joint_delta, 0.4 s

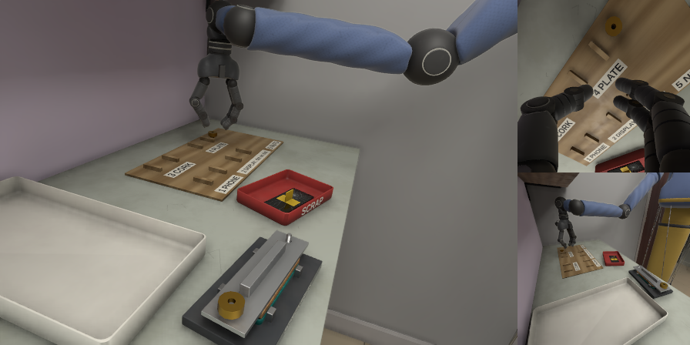R joints 39 16 8 57 44 -101 111, 895 -597 86, 0 1 -100, -99 -16 0, 31, tips 0 -27 176, 15 26 178, -15 26 178. Torso joints 930. Base. Camera 919 308 318, -16 -91 -39, -99 13 11

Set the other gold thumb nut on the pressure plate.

R544527575404438569434501t500500500i500500500m500500500 B500500500
